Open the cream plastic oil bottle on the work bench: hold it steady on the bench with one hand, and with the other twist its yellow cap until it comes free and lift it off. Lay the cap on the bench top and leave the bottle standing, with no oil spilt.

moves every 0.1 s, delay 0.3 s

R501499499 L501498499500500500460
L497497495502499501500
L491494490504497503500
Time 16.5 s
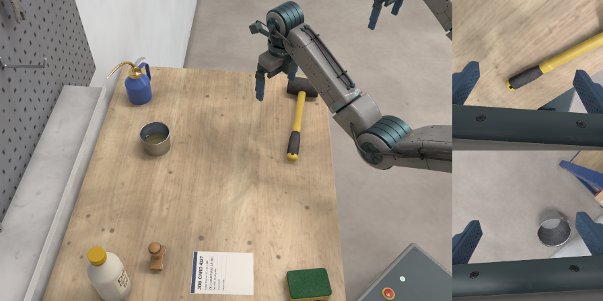C552 R627698540500600500424500435110e682678476 L536699462500600500576500565110e591678398

L481491481508495507500
L473487473511493510500
L465485465513491512500
L461482460514490514500
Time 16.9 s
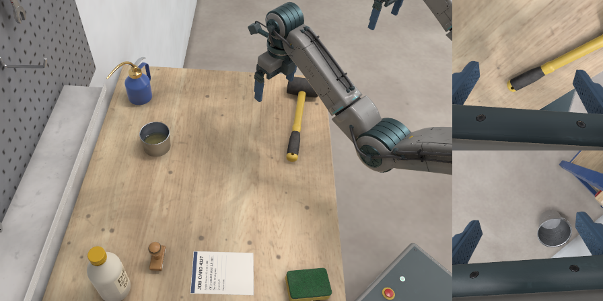C552 R627699540500600500424500435110e682678476 L534698460498600503575500567101e591678396

L458481456514489515500
L456480453513488516500
L455481450512487515500
L455481448511487514500
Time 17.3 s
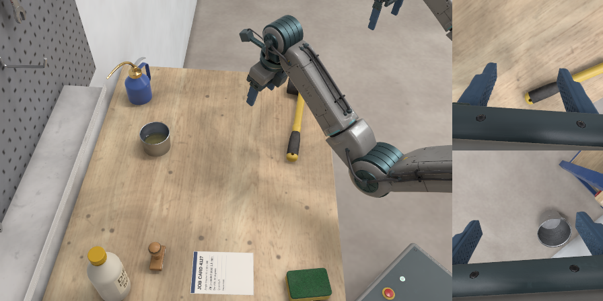C552 R627699540500600500424500435110e682678476 L523693448482597516567500574070e586685384

L455482447509487512500
R501498499 L456482445507487510500
L457483444505487508500
L459485443503487506500
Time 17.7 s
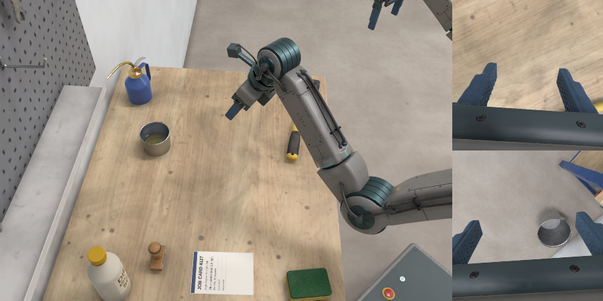C552 R627699540500600500424500435110e682678476 L508687431463590525555500583070e579688364

L460486442501487504500
L461488442500487502500
L461488441500487501500
L462490440500487500500
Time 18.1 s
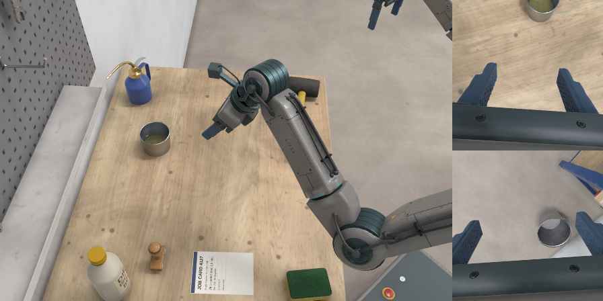C552 R627698540500600500424500435110e682678476 L493682412451584523542500591070e570685343

L463491439500487500500
L464492439500487500500
L464494439500488500500
L465496439500488500500
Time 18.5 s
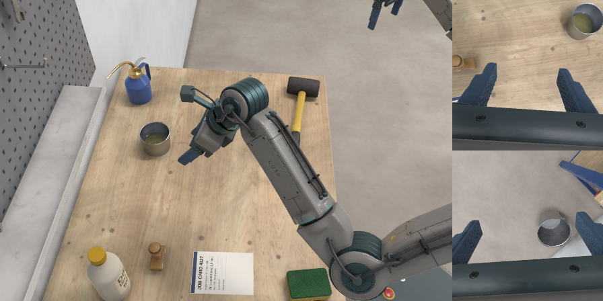C552 R627698540500600500424500435110e682677476 L480679392448584515528500596070e563677326

L464497439500488501500
L464498439500488501500
L464500439500489500500
L463502440500489500500
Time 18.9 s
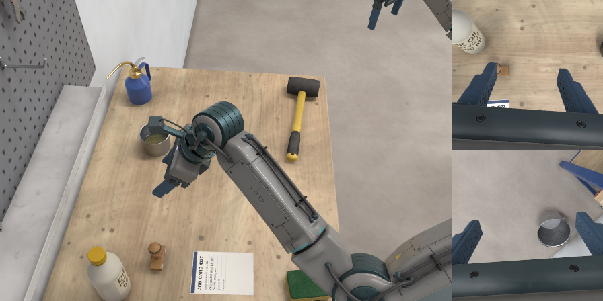C552 R627698540500600500424500435110e682677476 L468678371446584507514500599070e560667312

L463504445500490500500
L463506452500491501500
L467507465500494501500
L474508478499496501500
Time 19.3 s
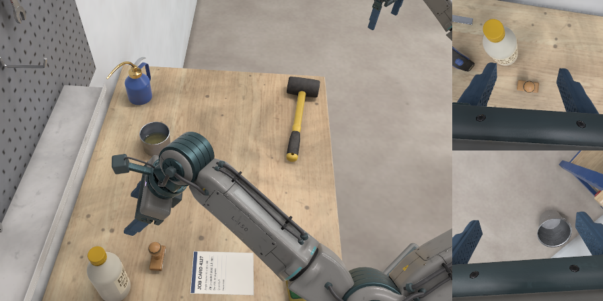C552 R627698540500600500424500435110e682677476 L455679350446584500500500600070e558658302

L483506490
hold
hold
L502498500
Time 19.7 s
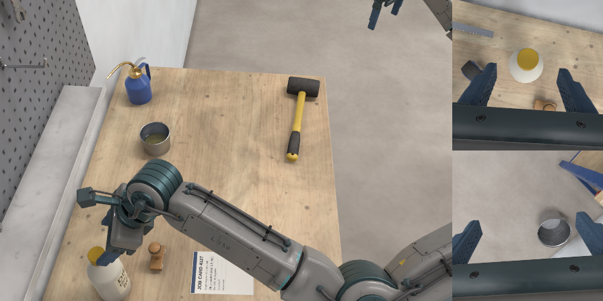C552 R627698540500600500424500435110e682677476 L445681338446584497493500600070e556655304

hold
hold
hold
hold
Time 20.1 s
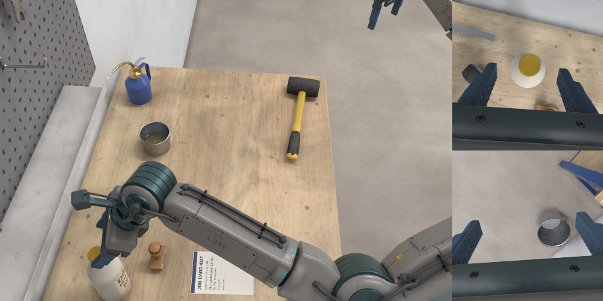C552 R627698540500600500424500435110e682677476 L442682338446584496493500600070e555656306

L503497500
L503496500
L503496499
hold
hold
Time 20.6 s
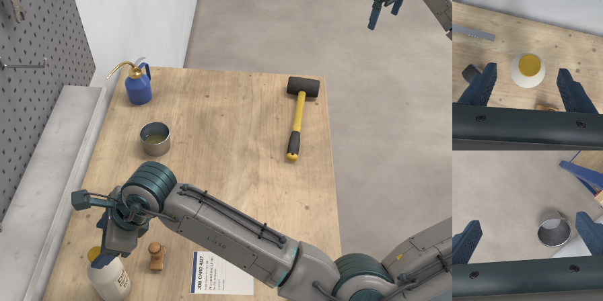C552 R627698540500600500424500435110e682677476 L442683338446584496493500600070e555656306

hold
L497505501
L492513502
L488524502
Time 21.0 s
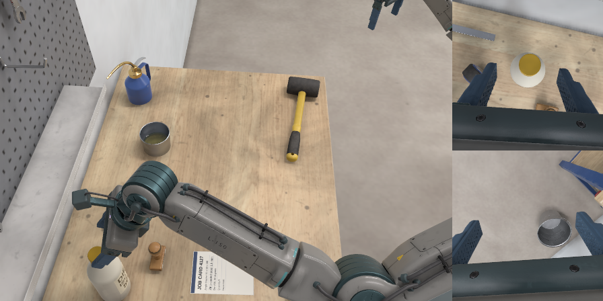C552 R627698540500600500424500435110e682677476 L443682338445584496493500600070e555656306

L487530502
L489529500
L493523500
L498512499
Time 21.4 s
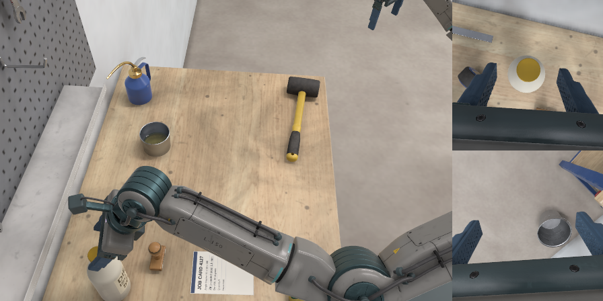C552 R627698540500600500424500435110e682677476 L439687338446584496493500600070e554657310

L501504499
hold
hold
hold
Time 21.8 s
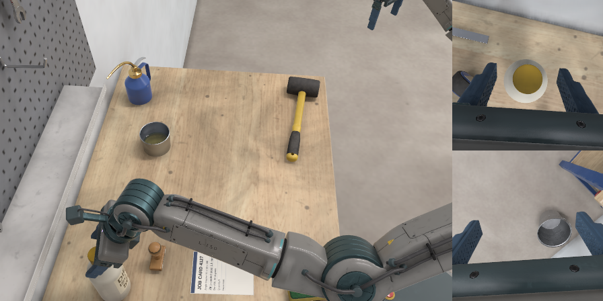C552 R627698540500600500424500435110e682678476 L436696338446584496493500600070e554659315

hold
R501499500500500500492 L502498500501500500460
L502498500501500500460
L502497499500500500460
hold
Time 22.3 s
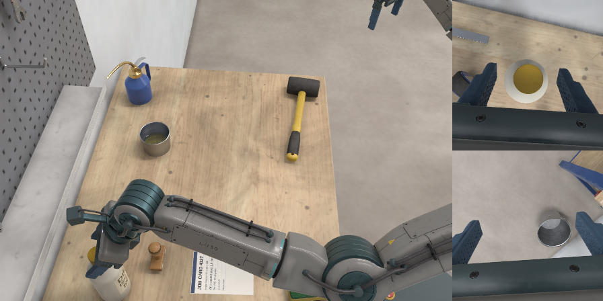C552 R627698540500600500424500435110e682678476 L437696338445584496493500600070e554659315

hold
L502498500500500500460
L502498500500500500465
hold
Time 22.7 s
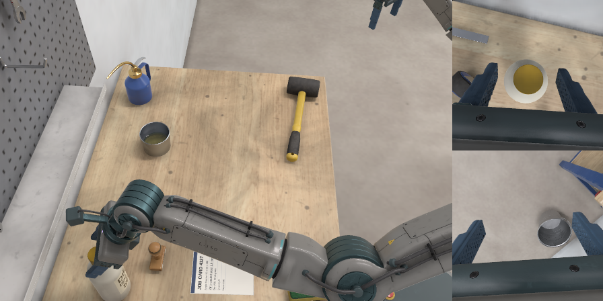C552 R627698540500600500424500435102e682677476 L436696338446584496493500600068e554659315

hold
hold
R499500498500502502500 L502492500
R494503496499504504500 L502482500
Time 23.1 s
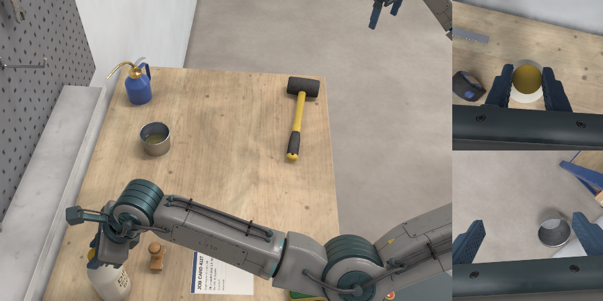C552 R627698540500600500424500435102e682677476 L436696338446584496493500600033e554659316

R487508492499508507500 L504467504
R482511489498512510500 L509451509500502501500
R478513485496515512500 L518443519500505501500
R475513483495517514500 L526442530500509501500
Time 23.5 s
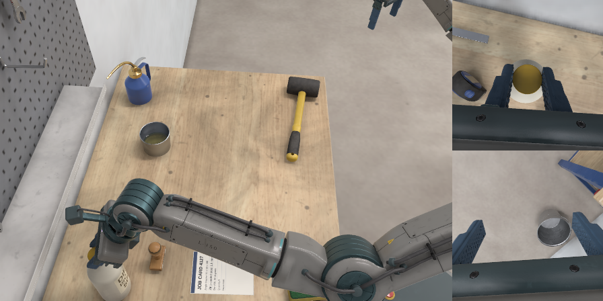C552 R626699539499600500423499436102e682678476 L436695338446584496493500600032e553658315

R473512482494518514500 L533451540501512500500
R472512481493518514500 L538464549501514500500
R472511481491518514500 L541477555500516500500
R473509480490518513500 L543488558500517500500
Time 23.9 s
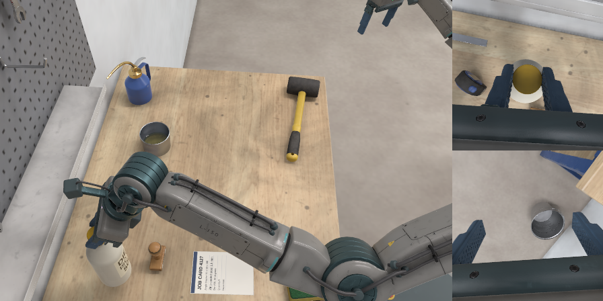C552 R618703535486599497415487449102e682681473 L440679343445584498497500600032e553655313

R474507480489518513500 L544494559500517500500
R476506480489517513500 L546497560501517500500
R477504480488517512500 L546497560501517500500
R477503480487517512500 L546497560500518500500
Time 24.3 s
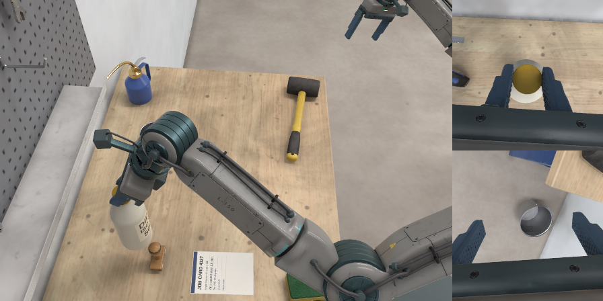C552 R610707529472596493410471468102e683684468 L450670359446584506512500599032e554658313

R477501481487517511500 L546497560500517500500
R478501481486516511500 L545497560500517500500
R479500481485516511500 L545497560501517500500
R480499482484515511500 L545497559501517500500
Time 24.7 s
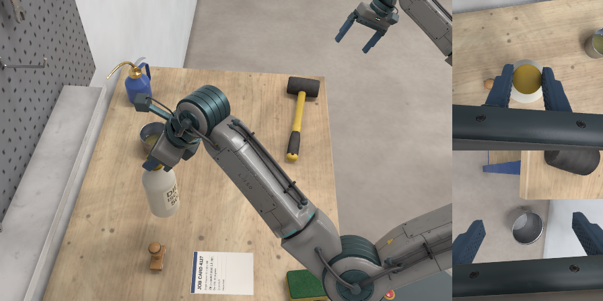C552 R601710522457590487411456491102e683687464 L464669379448584517531500595032e556665319

R481498482484515510500 L546497558501517500500
R482498482484515509500 L546496558500517500500
R482497482483515509500 L546496558500517500500
R482496483482514509500 L545496559500517500500
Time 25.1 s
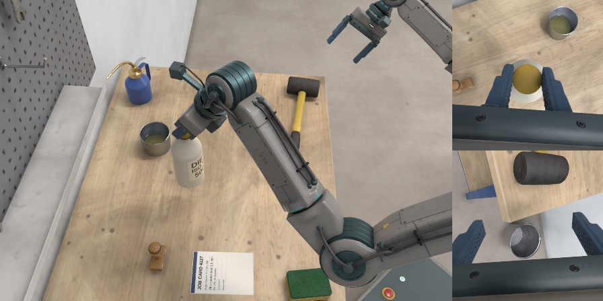C552 R592710515442580482419445520102e684690460 L480670402454584528552500585032e559672332

R483496484482514509500 L546497559501517500500
R484495485482513508500 L546497559501517500500
R484494485481513508500 L546497559501517500500
R485494485481512508500 L546497558501517500500
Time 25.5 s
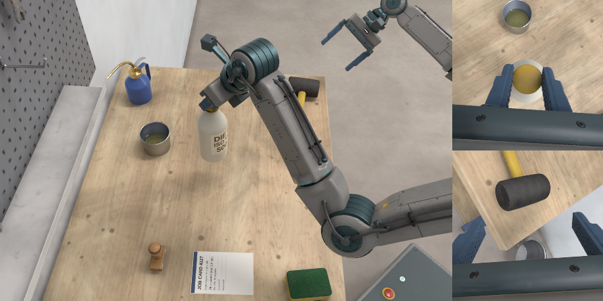C552 R585710509431569478430445544102e684693456 L494669422460584537568500573032e564678349

R485494485480512507500 L546496558500517500500
R486494487480512507500 L546497558500517500500
R485494488480512507500 L545498558500517500500
R486495488480511507500 L545502557501517501500
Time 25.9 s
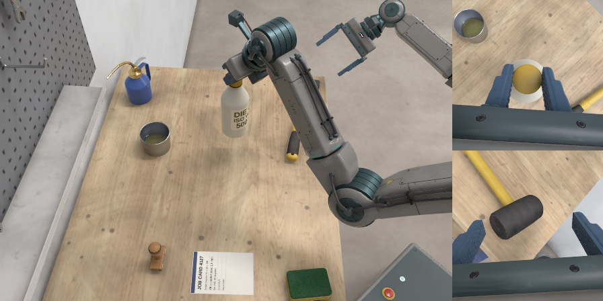C552 R580709504423559475441450564102e684694453 L506670441467584543580500561032e572681366

R485495488480511506500 L544509556501516501500
R485495488479510506500 L543517554501516500500
R483496489479510506500 L539528549500515500500
R481498489479510506500 L535538542500513500500
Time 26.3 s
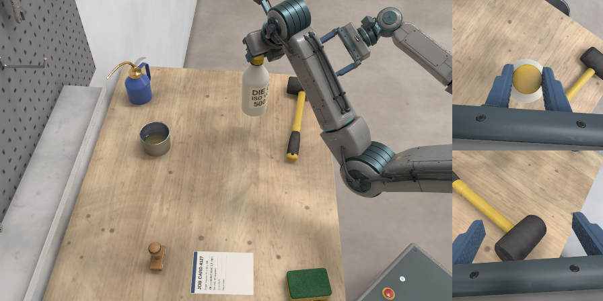C552 R574708500416548474455464581102e683696449 L521670461477584549590500543032e582681384

R473504489481509505500 L527544532500510500500
R463512486483508504500 L519544521501506500500
R452518484488505503500 L510537510501503500500
R445522482 L505528503
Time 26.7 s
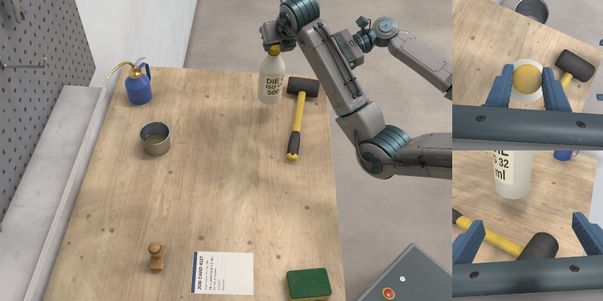C552 R569707496410536474467483593102e682696446 L534677480486584553597500526032e592682394

R444520481 L502516499
R447516482 L501507499
R457510485
R468505489502500499500 L502498499
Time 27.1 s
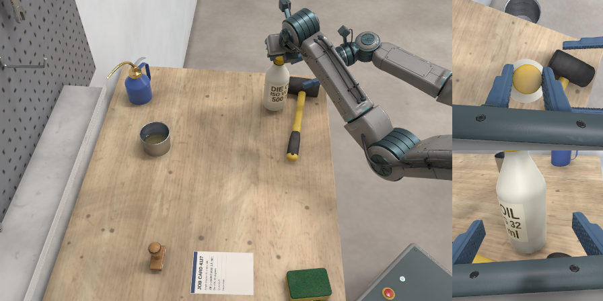C552 R553712491407527476475501597102e674690446 L540693488490584554598500519032e598685395

R481502493
hold
hold
hold
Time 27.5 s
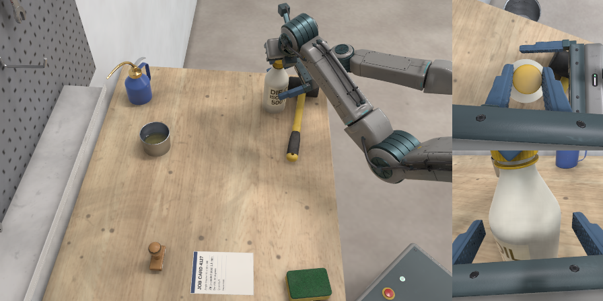C552 R538717486407526476475501597102e661676451 L539695488490584554598500519032e599686394

hold
hold
hold
R503497498500501500460 L501499499499500500532
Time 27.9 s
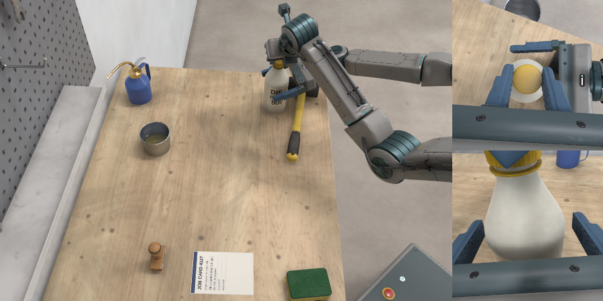C552 R533718485407527476475500597102e658671454 L539695487490583554598500519032e599686394

R503497498500501500460
R503497498500500500460
hold
R502497499500500500460
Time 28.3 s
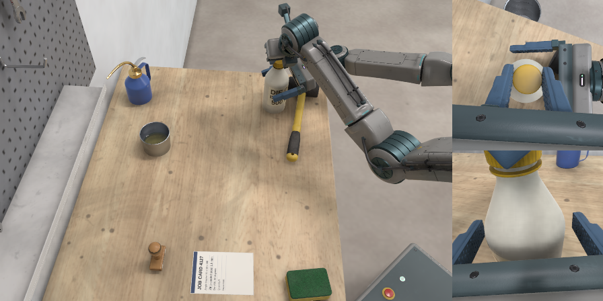C552 R533718485407528477476500597102e658671454 L539695487490584554598500519032e599686394

R502498499500500500460
R503498499500500500490
R503498499500500500490
R503498499500500500490 L502499500496500499500
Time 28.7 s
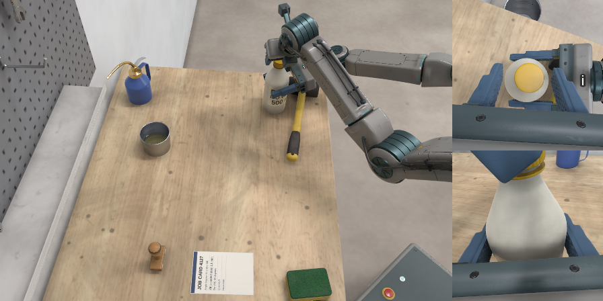C552 R534718484407528477476500597070e658671453 L539696487490584554598500519065e599686394

L502500499489501498500
L502500499481501497500
L502501498477501497500
L502500497476500497500
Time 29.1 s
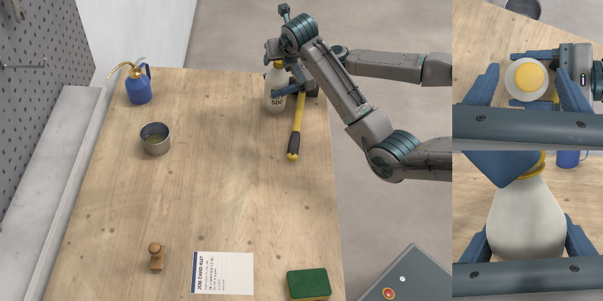C552 R534718484407528477476500597070e658671453 L539696487490584553598500519064e599686395

L502500497476500496500
L502499496476500496500
L501498497475500496500
L502498497480511498500
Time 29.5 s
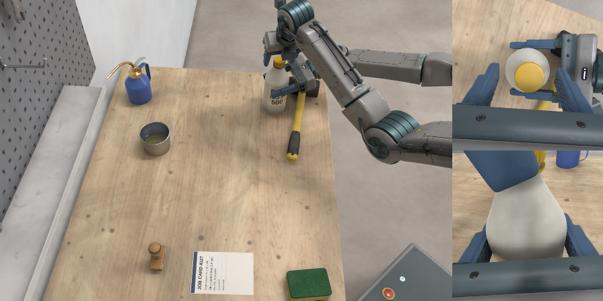C552 R534718484407528477476500597070e658671454 L540696487494593535598500518064e596676403

L502497498487530500500
L502498498495548501500
L501498499499558501500
L501499499500561500500
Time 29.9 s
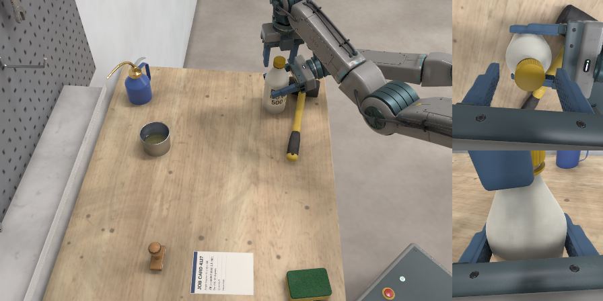C552 R534718484407528477476500597070e658671453 L540697486499600508598499518064e593662412

L501499499500562500500
L501499499500562500500
L501499499500562500500
L501499499500562500500
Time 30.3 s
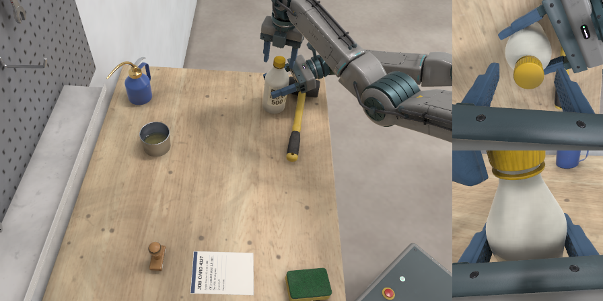C552 R534718484407528477476500597070e658671454 L540697486500600500590500457064e592660413

L501498500500562500500
L502498500500559500500
L502498500501553500500
L502499499501540500500
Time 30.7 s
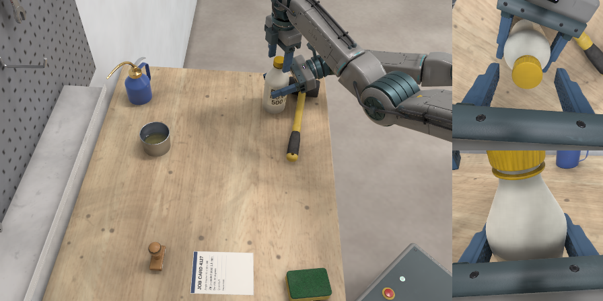C552 R534718484407528477476500597070e658671454 L540697486501600500547499412064e592659414

L501499499500523500500
hold
hold
hold
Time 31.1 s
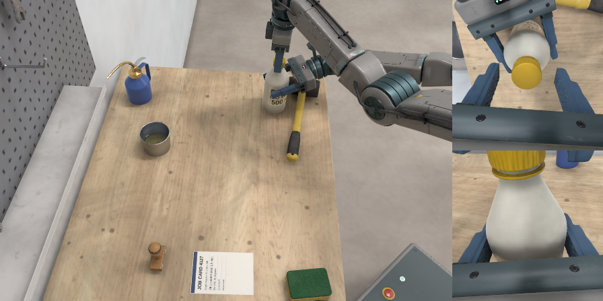C552 R534718484407528477476500597070e658671454 L540697486501600500477500403064e592659414

hold
hold
hold
L502499498
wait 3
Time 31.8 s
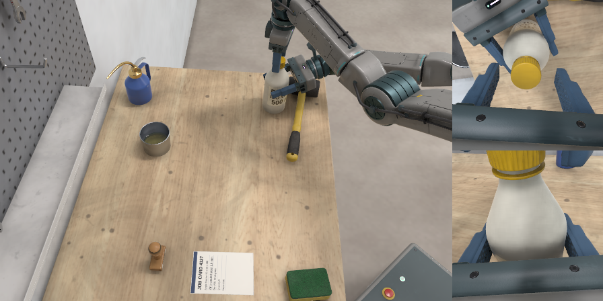C552 R534718484407528477476500597070e658671454 L540697486500600499469500405064e592659414

L502499501500500500460
L503500502500500500460
L504500502500500500460
hold
L502499499
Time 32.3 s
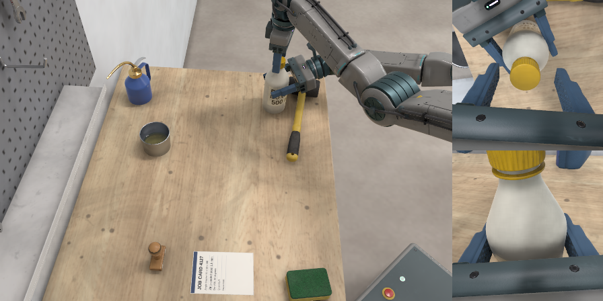C552 R534718484407528477476500597070e658671454 L540697486501600499469500405064e592660413

L501499499501501500460
L501499499501501500467
L501499499500498500500
L501499500500487501500
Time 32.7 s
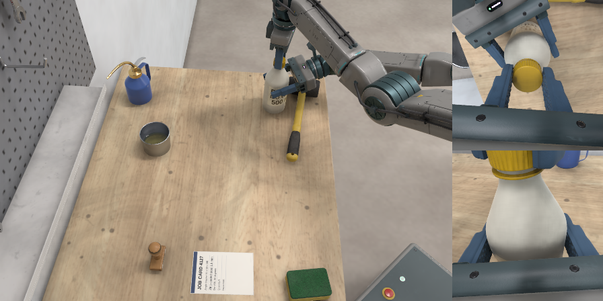C552 R534718485407528477476500597070e658671454 L541697486501600499469500405033e593659414

L501499500500472501500
L501498500500453501500
L501498499500439501500
L500498499500431501500
